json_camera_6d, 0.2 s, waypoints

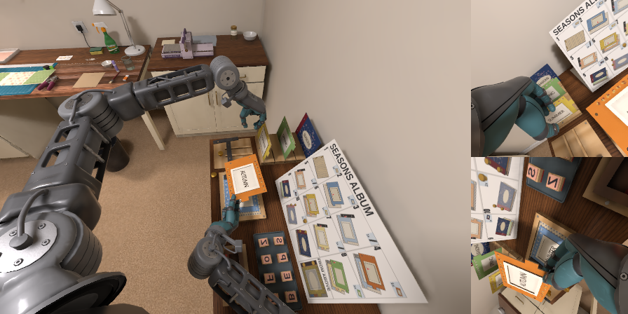R -4 146 629, 15 -83 54, 25 56 79, 0, tips 15 40 124, 23 51 125, 6 51 125, -10 44 56. L 58 -119 672, -8 55 83, -99 3 -11, 22, tips 15 -28 124, 23 -65 125, 7 -65 125, -10 -40 66. Base. Head 48 55. Camera 686, 0 -58 -82
{"right": {"position": [-0.004, 0.146, 0.629], "rotation": [0.955, -0.016, -0.295, 0.253, 0.561, 0.788], "gripper": 0.000, "thumb": [0.015, 0.040, 0.124], "index": [0.023, 0.051, 0.125], "middle": [0.006, 0.051, 0.125], "ring": [-0.010, 0.044, 0.056]}, "left": {"position": [0.058, -0.119, 0.672], "rotation": [0.083, 0.836, -0.542, -0.993, 0.026, -0.112], "gripper": 0.022, "thumb": [0.015, -0.028, 0.124], "index": [0.023, -0.065, 0.125], "middle": [0.007, -0.065, 0.125], "ring": [-0.010, -0.040, 0.066]}, "base": [0.000, 0.000, 0.000], "head": [0.832, 0.953]}

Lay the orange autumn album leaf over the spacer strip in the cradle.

{"right": {"position": [-0.019, 0.163, 0.636], "rotation": [0.978, 0.138, -0.154, 0.027, 0.654, 0.756], "gripper": 0.000, "thumb": [0.020, 0.076, 0.104], "index": [0.018, 0.033, 0.116], "middle": [0.004, 0.035, 0.115], "ring": [-0.010, 0.044, 0.056]}, "left": {"position": [0.008, -0.101, 0.732], "rotation": [0.027, 0.813, -0.582, -1.000, 0.025, -0.012], "gripper": 0.023, "thumb": [0.015, -0.028, 0.124], "index": [0.023, -0.065, 0.125], "middle": [0.006, -0.066, 0.125], "ring": [-0.010, -0.041, 0.066]}, "base": [0.000, 0.000, 0.000], "head": [0.831, 0.953]}
